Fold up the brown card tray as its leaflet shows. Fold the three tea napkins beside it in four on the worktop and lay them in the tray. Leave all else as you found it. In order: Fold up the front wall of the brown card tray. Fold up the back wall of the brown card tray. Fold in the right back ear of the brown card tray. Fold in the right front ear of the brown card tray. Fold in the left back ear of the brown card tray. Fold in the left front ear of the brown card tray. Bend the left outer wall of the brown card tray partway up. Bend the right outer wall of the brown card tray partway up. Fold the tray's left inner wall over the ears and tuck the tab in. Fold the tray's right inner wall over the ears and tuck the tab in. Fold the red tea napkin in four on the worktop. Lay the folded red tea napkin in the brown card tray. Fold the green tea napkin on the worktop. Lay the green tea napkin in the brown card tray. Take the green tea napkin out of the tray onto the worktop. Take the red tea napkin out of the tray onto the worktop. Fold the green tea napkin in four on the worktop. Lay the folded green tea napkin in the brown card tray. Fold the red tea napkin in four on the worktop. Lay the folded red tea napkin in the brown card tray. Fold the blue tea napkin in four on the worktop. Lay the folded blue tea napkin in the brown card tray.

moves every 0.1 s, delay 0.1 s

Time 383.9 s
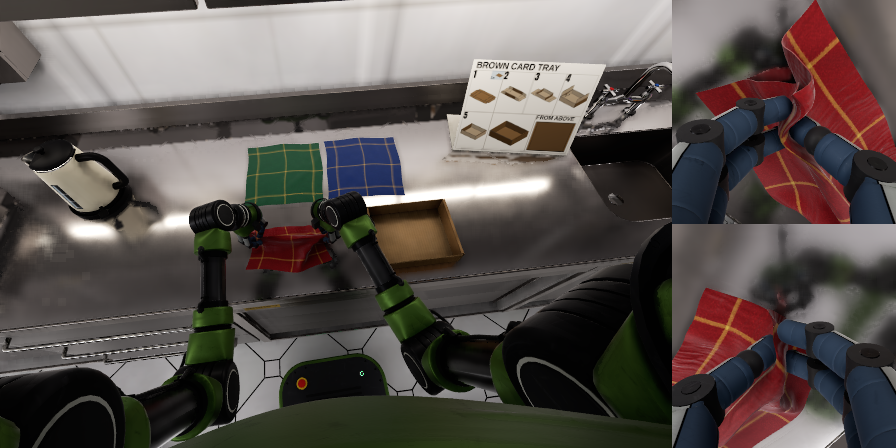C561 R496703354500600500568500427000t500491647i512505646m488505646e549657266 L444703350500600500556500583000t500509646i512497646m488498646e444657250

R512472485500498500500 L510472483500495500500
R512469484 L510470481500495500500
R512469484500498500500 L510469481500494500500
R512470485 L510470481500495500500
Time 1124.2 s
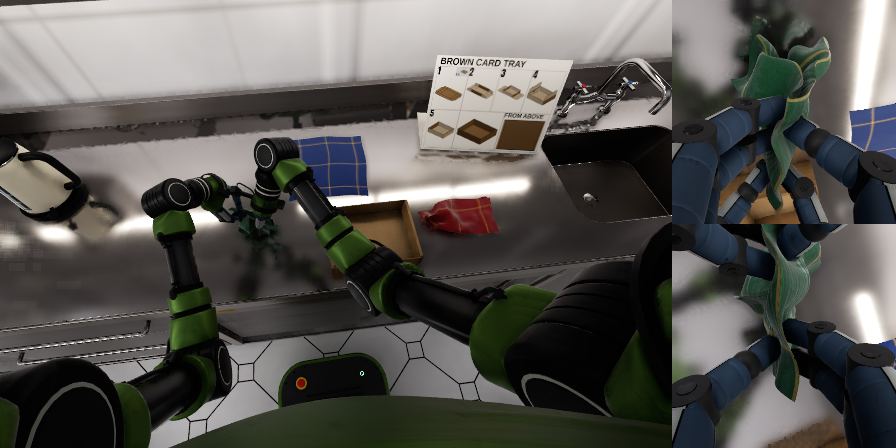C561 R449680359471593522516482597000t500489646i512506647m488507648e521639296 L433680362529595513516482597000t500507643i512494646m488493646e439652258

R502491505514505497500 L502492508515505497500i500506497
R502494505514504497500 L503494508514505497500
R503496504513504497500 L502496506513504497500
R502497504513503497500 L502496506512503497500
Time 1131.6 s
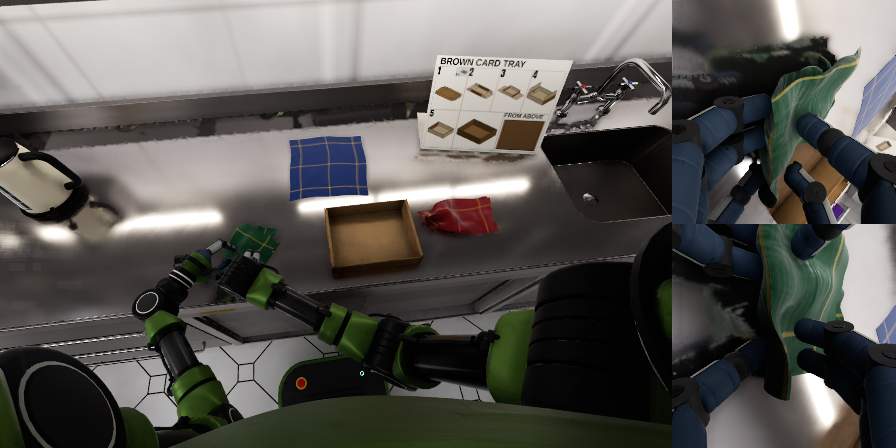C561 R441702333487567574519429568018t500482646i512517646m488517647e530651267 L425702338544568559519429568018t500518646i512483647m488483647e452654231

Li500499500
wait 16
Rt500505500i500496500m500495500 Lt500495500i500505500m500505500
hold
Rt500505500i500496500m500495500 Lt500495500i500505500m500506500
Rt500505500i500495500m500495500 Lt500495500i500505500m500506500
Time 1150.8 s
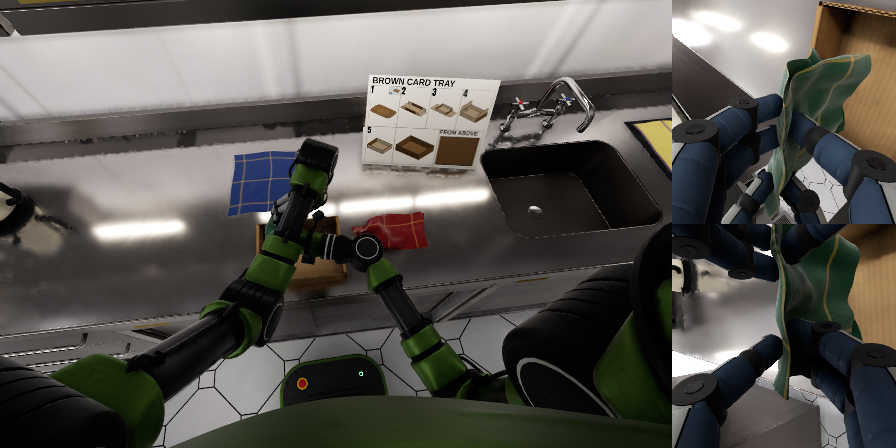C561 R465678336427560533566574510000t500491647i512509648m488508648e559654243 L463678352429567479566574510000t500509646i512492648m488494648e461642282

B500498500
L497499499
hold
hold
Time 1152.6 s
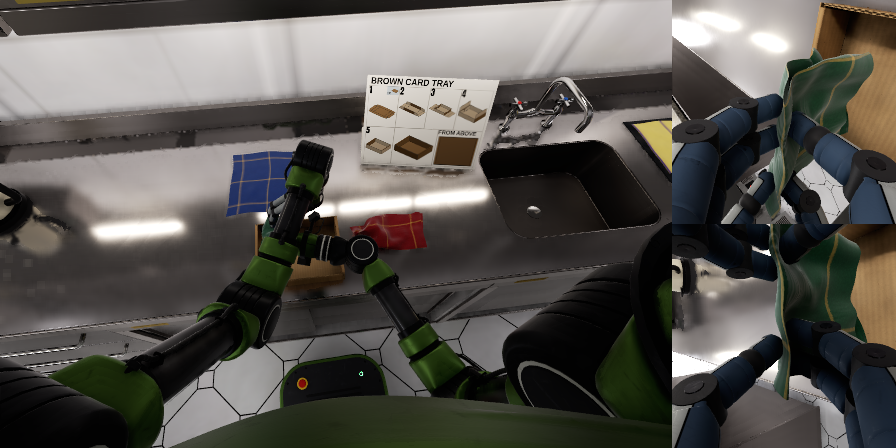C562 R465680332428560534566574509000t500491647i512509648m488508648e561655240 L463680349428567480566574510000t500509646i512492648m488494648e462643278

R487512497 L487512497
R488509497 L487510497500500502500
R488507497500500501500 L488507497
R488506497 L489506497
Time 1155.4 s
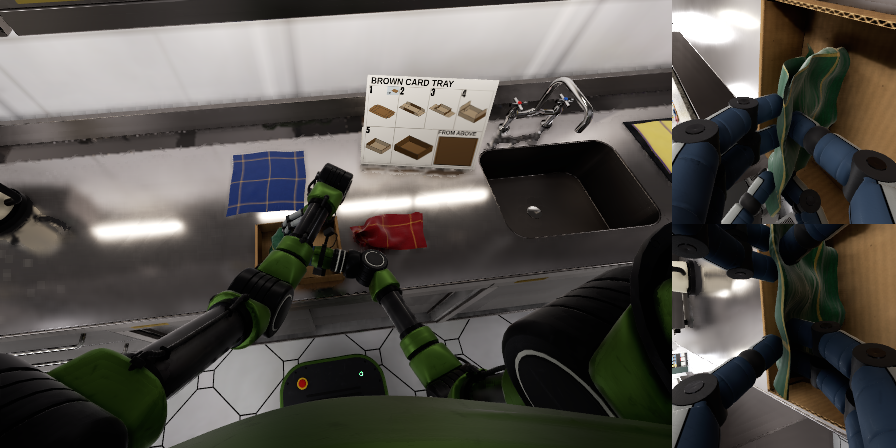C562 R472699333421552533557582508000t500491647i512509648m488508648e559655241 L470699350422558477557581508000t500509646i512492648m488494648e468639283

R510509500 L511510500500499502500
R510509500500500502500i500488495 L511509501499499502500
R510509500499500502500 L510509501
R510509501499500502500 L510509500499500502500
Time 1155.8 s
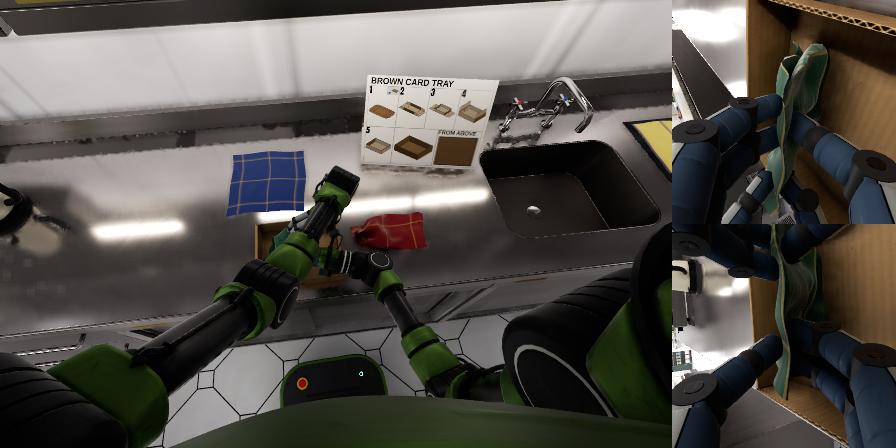C562 R475702333420551532556583508000t500491647i512509648m488508648e558655242 L473702350420555476555583508000t500509646i512492648m488494648e471636286

R510509501499500502500 L510509500
R510509501500500502500 L510509500500500502500
R510509500500500502500 L510509501500499501500
R509508500 L509508501500499501500
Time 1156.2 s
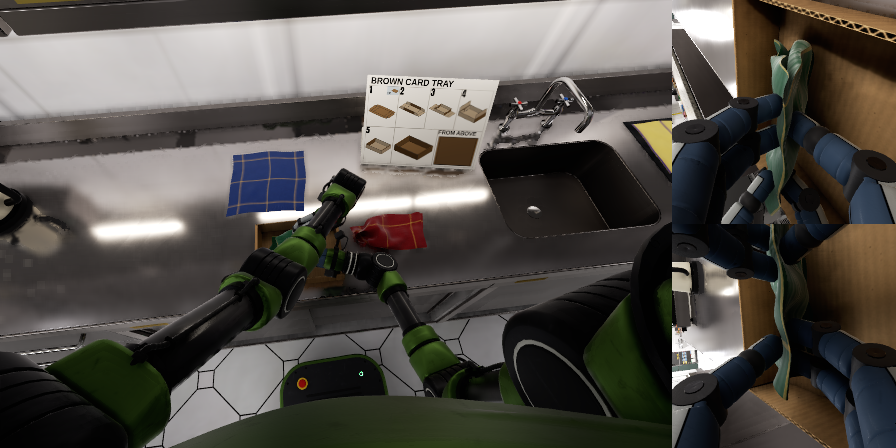C562 R479705334419549532554584507000t500491647i512509648m488508648e558655243 L476705350419554475553584507000t500509646i512492648m488494648e474632289

R506506500 L506505500
hold
L501500499500500500500
R500500498500500500500
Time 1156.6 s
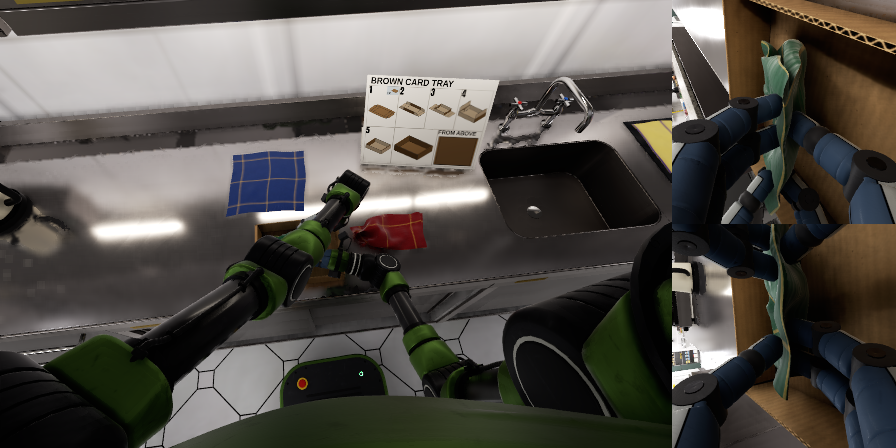C562 R481707334418548532553585507000t500491647i512509648m488508648e557655244 L478707351419553475553585508000t500509646i512492648m488494648e477627293

hold
hold
Rt500516493 L499500498m500511495
Rt500507495i500496497m500496497 Lt500495496i500504496m500503497
R499499500t500490498i500510499m500511499 L498500498500500501500t500511499i500489498m500487499
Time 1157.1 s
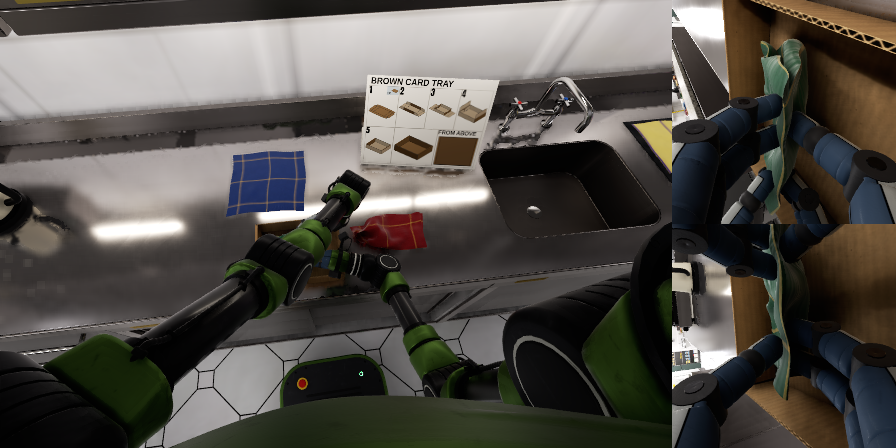C562 R481707334418548531553585507000t500491647i512509648m488508648e557655244 L479707351419553475553585507000t500509646i512492648m488494648e478627294

R499499500500499500500t500478498i500520499m500521499 Lt500522500i500479499m500479499
Rt500477500i500521500m500523500 Lt500523500i500478500m500476500
R499500499t500485500i500514500m500515500 Lt500514500i500486500m500485500
Ri500506500m500506500
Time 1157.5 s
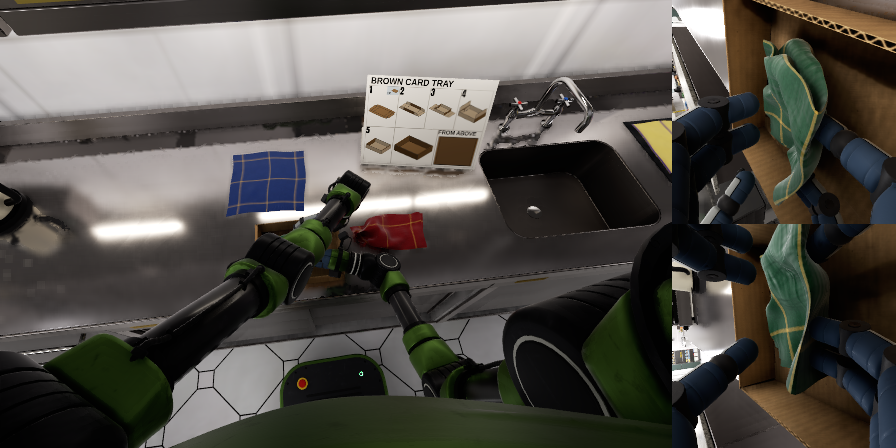C562 R481707334418548531553585507039t500471646i512527647m488527647e557655244 L478707351418552475552585507039t500529646i512473647m488473647e478627294

Rt500499500 Lt500501500
L500498498500500499500
R500498499500500499500 L500498498500500498500
R501498499500500498500 L501498498500500497500
R502497499501500496500 L501498499500500496500
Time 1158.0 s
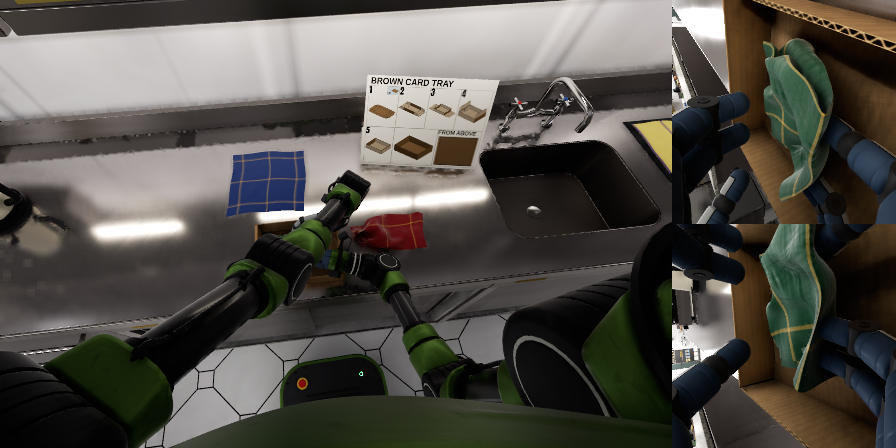C562 R481707334418548531553585508045t500468646i512530647m488530647e557655244 L478707351419553475553585507045t500532645i512469646m488470647e478627293

R503497499501500495500 L502496500501500495500
R503496499501500494500 L503495500501500494500
R504495499501500494500 L503495499501500494500
R504495499501500493500 L503495499501500493500
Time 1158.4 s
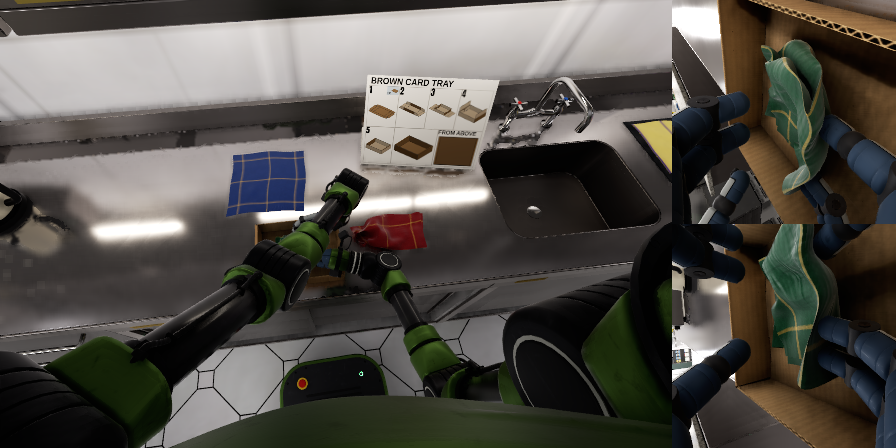C562 R482706334420552531556582508045t500468646i512531647m488530647e557655243 L479706351421557475557582508045t500532645i512469646m488470647e476630291

R504495499501500493500 L504495500501500493500
R504494499501500492500 L504494500501500492500
R504493499501500492500 L504493501501500492500
R504491500502500491500 L504491501502500491500
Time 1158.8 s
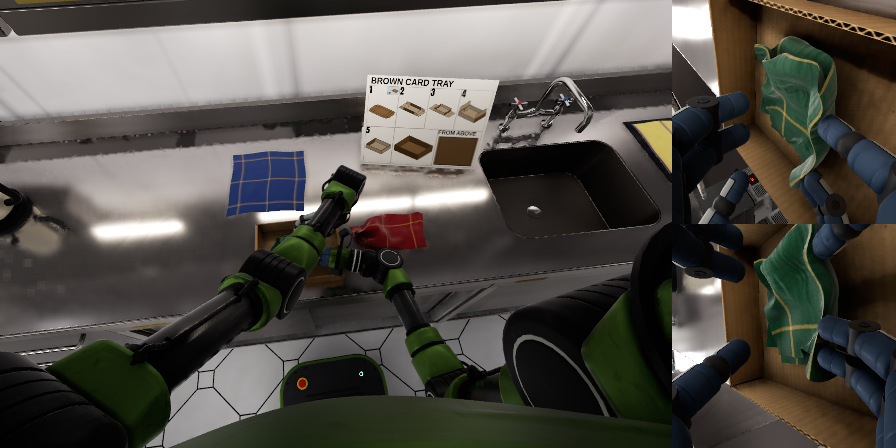C562 R483705334424557531562578509045t500468646i512531647m488530647e558655241 L481705351426562476563578508045t500532645i512469646m488470647e474633289

R505489500502500490500 L504489501502500491500
R505487500502500490500 L505487501502500490500
R506486500502500490500 L505485501501500490500
R506485500501500490500 L505484501501500490500
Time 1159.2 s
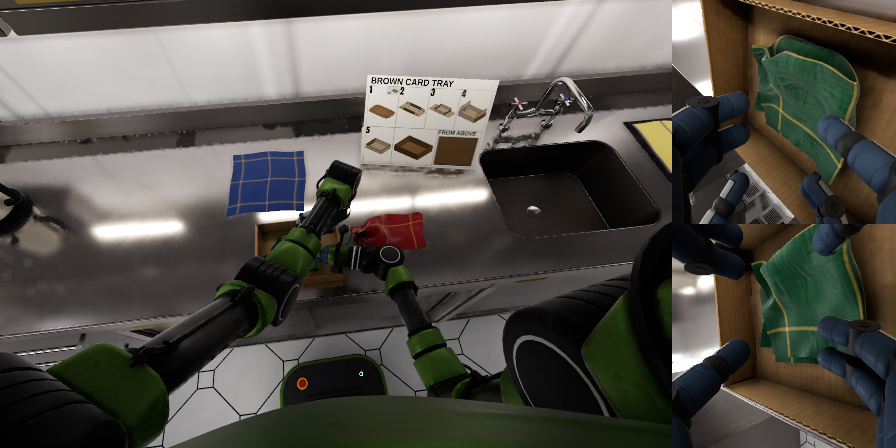C562 R485702334430564532570571510045t500469646i512531647m488530647e559655238 L483702352432570477570571510045t500532645i512469646m488470647e471636286

R506484500501500490500 L505483502501500490500
R506483500501500490500 L505483502502500491500
R506482500502500491500 L505483503502500491500
R506482501502500491500 L505481503502500491500
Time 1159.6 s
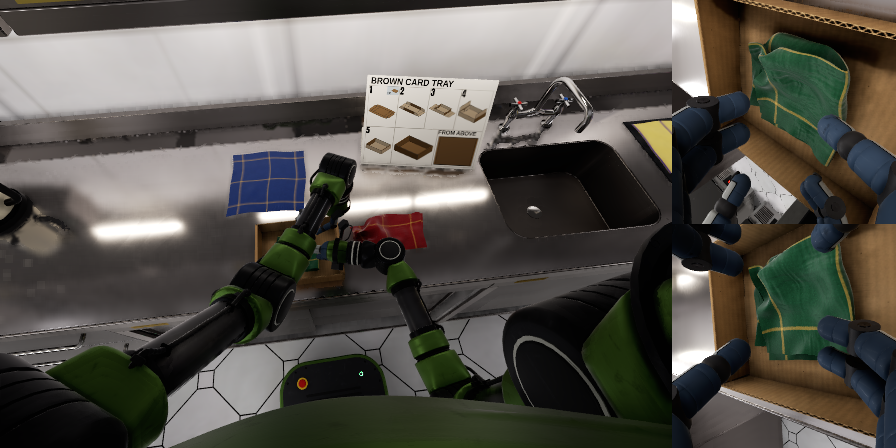C562 R487698335438571533577563511045t500469646i512531647m488530647e559654236 L485698353440577478577563510045t500532645i512469646m488470647e469637285

R506481501502500491500 L505480504502500491500
R505480502501500491500 L505479504502500492500
R505478502501501491500 L505479504502500492500
R505477503501501492500 L505478504502501492500
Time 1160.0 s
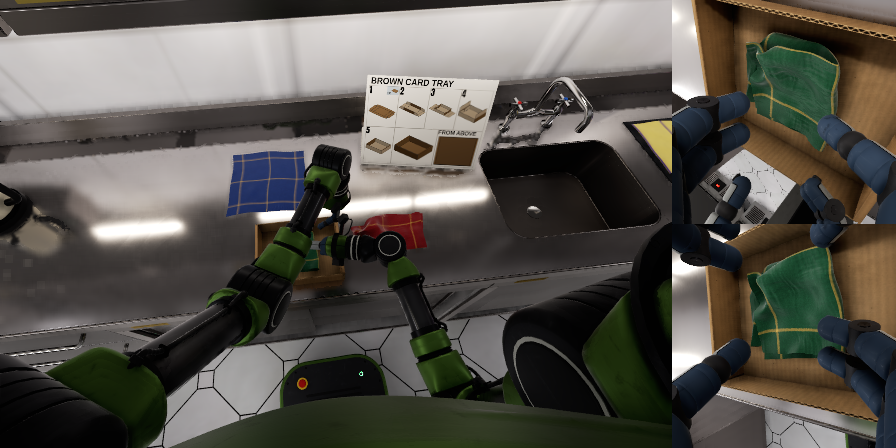C562 R489692335445576534583555512045t500469646i512531647m488530647e560654236 L487692354448583480583555512045t500532645i512469646m488470647e467638284

R506476503501500492500 L505477505502501492500
R506475503502500492500 L505475505502501492500
R506474504502500492500 L505474505502501492500
R505475503501500492500 L505475505502500493500
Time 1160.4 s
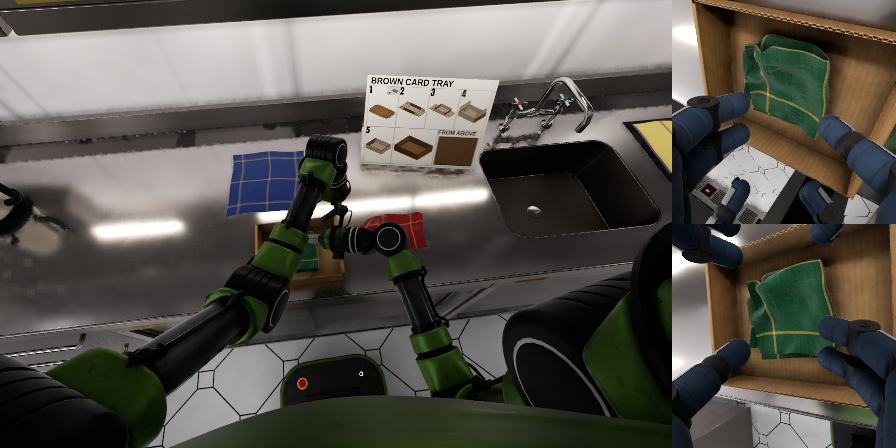C562 R491685337452580535587547512045t500469646i512531647m488530647e560654236 L489685356455588482587547512045t500532645i512469646m488470647e466638284

R504481503 L504481503502500495500
hold
hold
hold
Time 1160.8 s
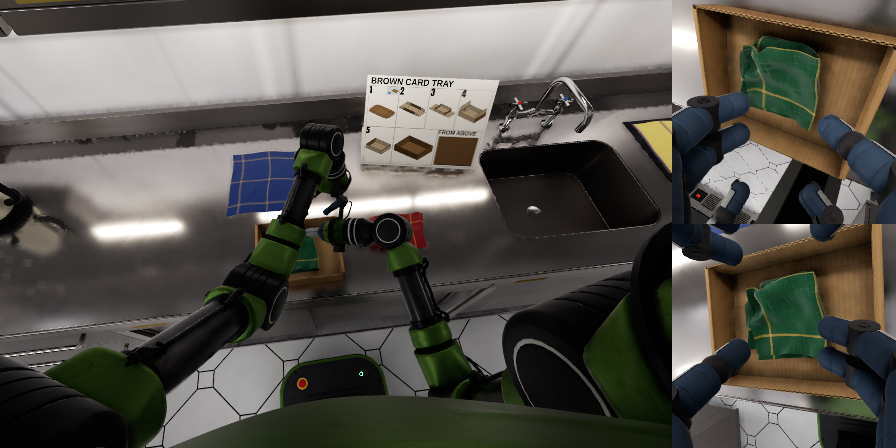C562 R493679338457583536590541512045t500469646i512531647m488530647e559655239 L490679358461591484590541513045t500532645i512469646m488470647e466638285

L499499499
hold
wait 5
R505497501500500498500t500493500i500506500m500507500 L503496503500500498500t500498500i500501500m500501500
R512495505499499495500 L508492508501500496500t500495499i500504499m500504499
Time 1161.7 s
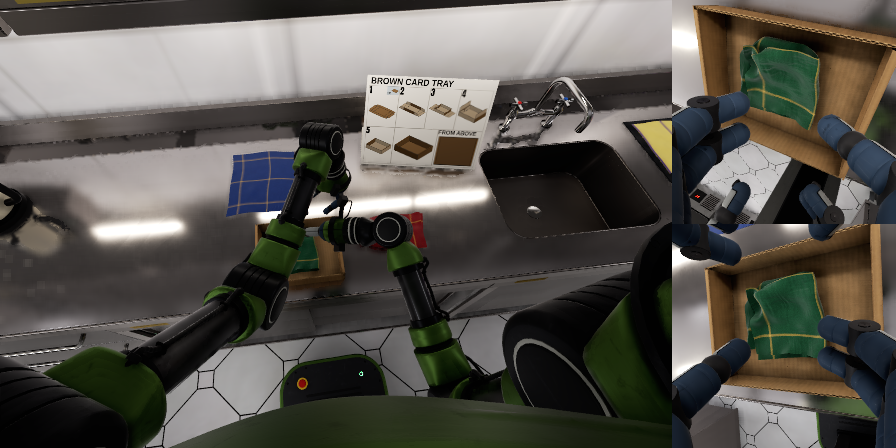C562 R493679338457583536590541512045t500469646i512531647m488530647e559655239 L490679358461591484590541513045t500532645i512469646m488470647e466638285

R518493508498499493500t500495500i500505500 L512488513501500494500t500498500i500501500m500501500
R522492511497498492500 L515485516501500492500t500495499i500504499m500504499
R525491513496498490500 L518484518501500491500t500501501i500501501m500500501
R529490514496498489500 L521481521502500490500
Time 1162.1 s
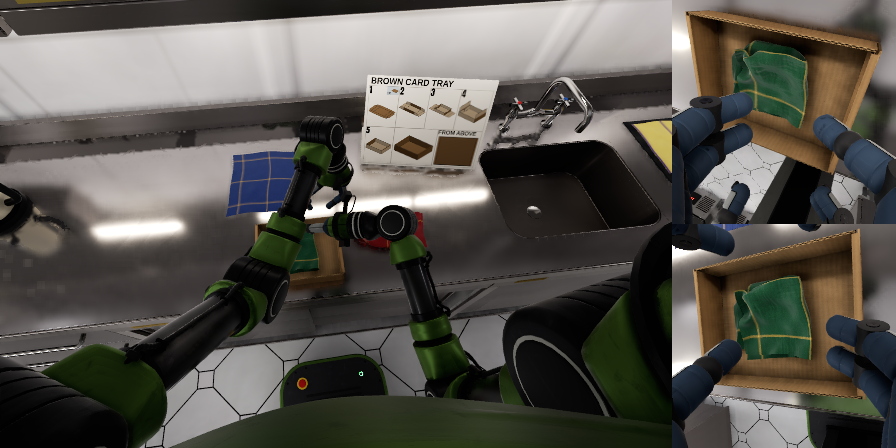C561 R498677340462586534592536513057t500462646i512536647m488537647e558655242 L493676361466593484592536513039t500528645i512472646m488472646e466636288

R532488516495498488500 L523479523502500489500
R535487517495498487500 L525477525502500488500t500501500
R536487518494498486500 L526477526502500487500
R536487518494499486500 L526477526502500487500
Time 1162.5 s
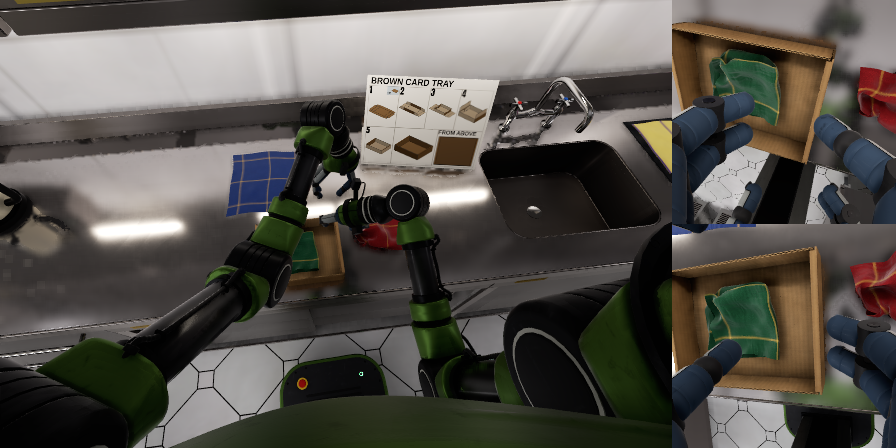C562 R507674345471591529596526514057t500462646i512536647m488537647e555655250 L501670368476596486596526513040t500529646i512472647m488472647e468630294

R535487517494499486500 L525477526502500487500
R533488516495499487500 L523478524502500488500
R530489515496499488500 L521480522502500489500
R527490513496499489500 L519482519502500490500
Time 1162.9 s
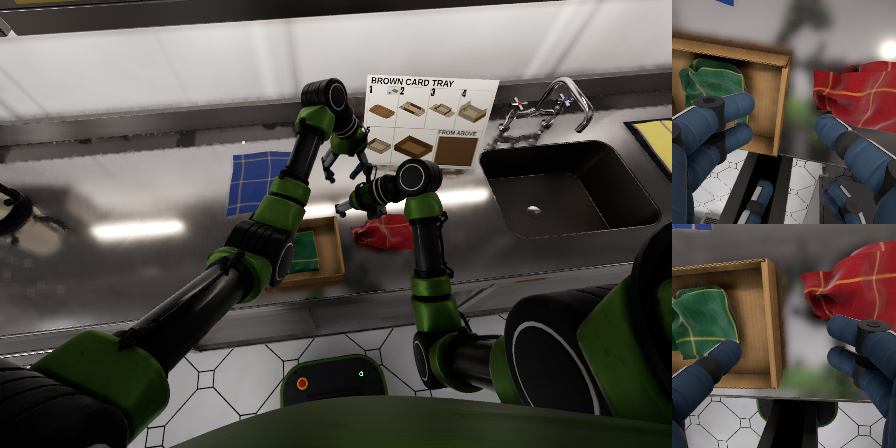C562 R519671350484596523598513514057t500462646i512536647m488537647e554655261 L509664376489599487598513514040t500529646i512472647m488472647e470623301

R524491512496500490500 L516484516502500491500
R520492509497500492500 L514486514502500492500
R514494506498500494500 L509490510
hold
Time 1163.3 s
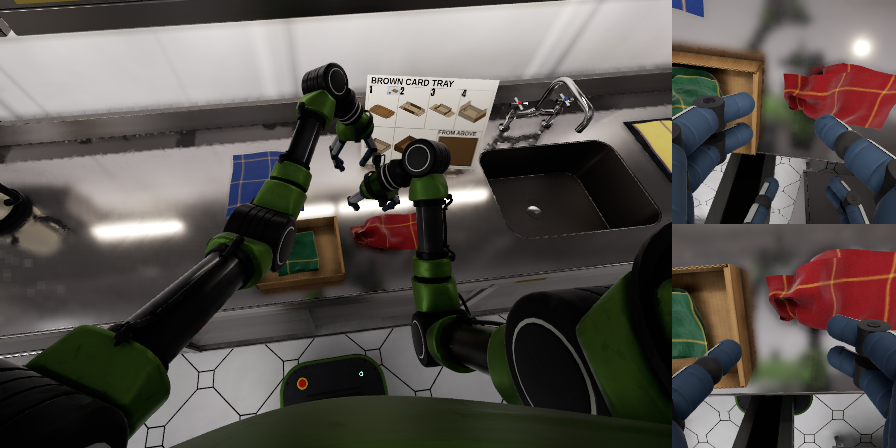C562 R527668354495598518599503514057t500462646i512536647m488537647e554653269 L515659382499599489599502514040t500529646i512472647m488472647e470618305

hold
hold
hold
hold
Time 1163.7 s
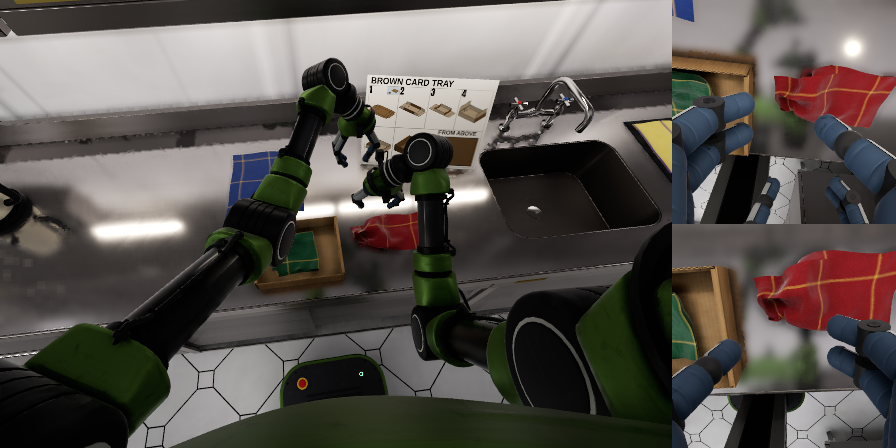C562 R530667355498598518599500514057t500462646i512536647m488537647e554653271 L517658384502599490599500514040t500529646i512472647m488472647e471616306

hold
B500496500
B500485500
B500472500
B500464500
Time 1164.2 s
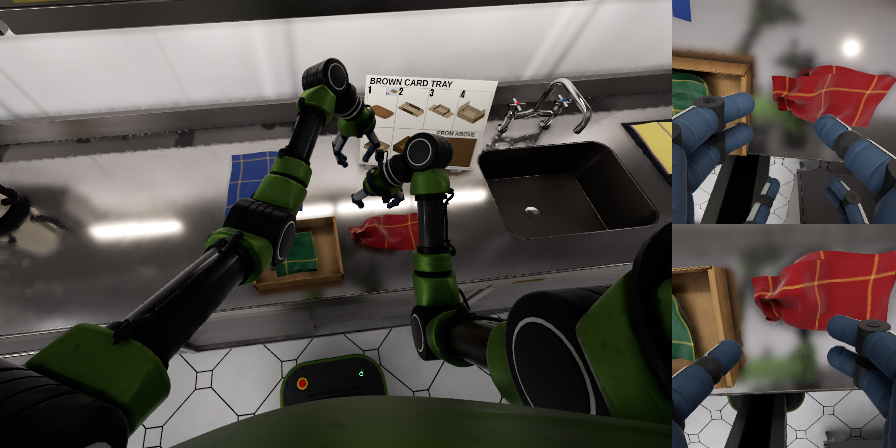C562 R531667355498598518599499514057t500462646i512536647m488537647e556653271 L518657384502599490599499514040t500529646i512472647m488472647e473616306

L508500499 B500465499
B500476499
hold
hold
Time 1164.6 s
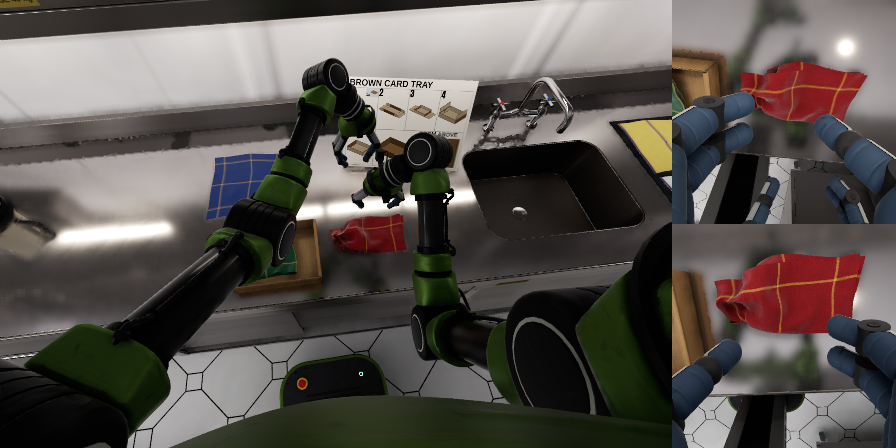C561 R526671358496598517599501515057t500462646i512536647m488537647e548656274 L513661387501599490599501515040t500529646i512472647m488472647e464620308

hold
hold
hold
hold
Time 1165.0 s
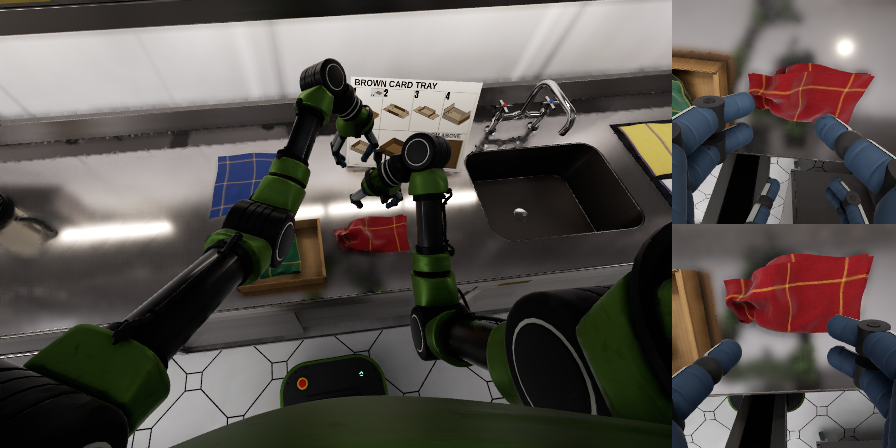C561 R523668357498598518599499515057t500462646i512536647m488537647e550654274 L510658386502599490599499515040t500529646i512472647m488472647e466618308

hold
hold
hold
hold
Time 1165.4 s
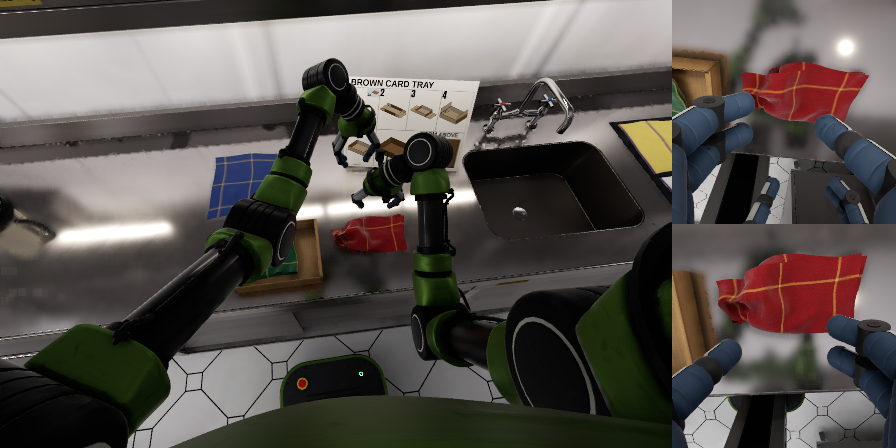C561 R525668358497598517599500515057t500462646i512536647m488537647e549653274 L512658387501599490599500515040t500529646i512472647m488472647e465617308

hold
hold
hold
R501500499 L501500499
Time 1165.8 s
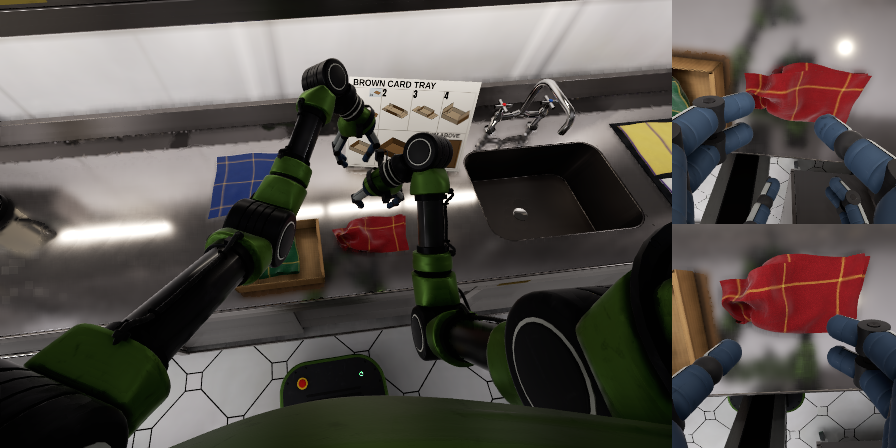C561 R523668358498598518599500515057t500462646i512536647m488537647e549654274 L510658386502599490599500514040t500529646i512472647m488472647e465617308

R500503499e500504502 L500503498e500502501
R499511498e500511502 L499511498e500510501
R498520498e500520501 L498520498e500519501
R498529498e500526500 L498529499e500525501
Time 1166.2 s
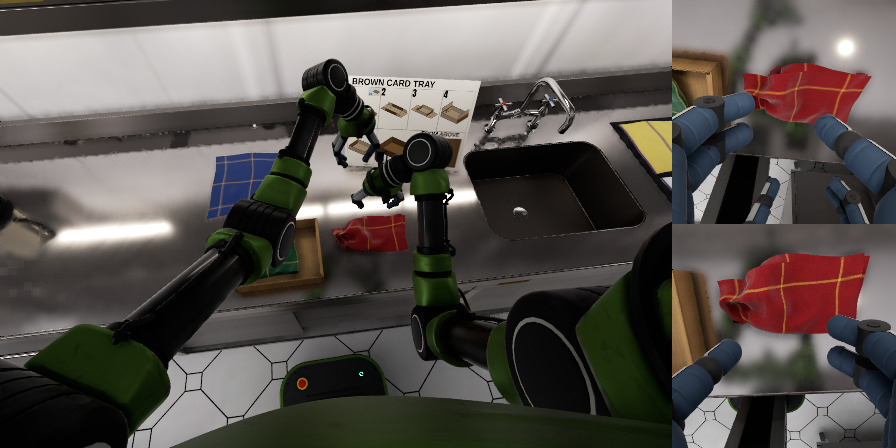C561 R525669358497598518599500515057t500462646i512536647m488537647e550653274 L512659387502599490599500515040t500529646i512472647m488472647e466617308

R499534499e500529499 L498534499e500528501
R500533499e500529500 L499533499e500528501
R500531499e500529501 L499530498e500528501
R500528499e500529502 L500528498e500527501
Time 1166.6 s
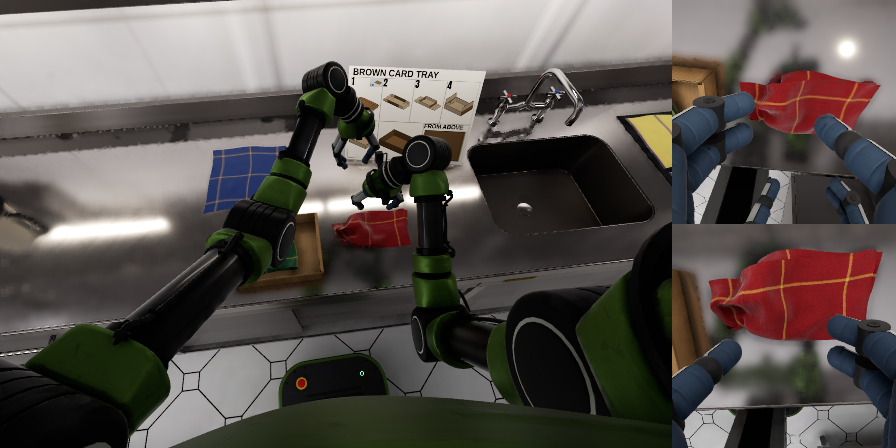C561 R525670360497598517599500515057t500462646i512536647m488537647e551652275 L512660388502599490599500515040t500529646i512472647m488472647e467616310

R499524499e500528503 L499524498e500527502
R499517499e499524505 L499517498e500522503
hold
hold
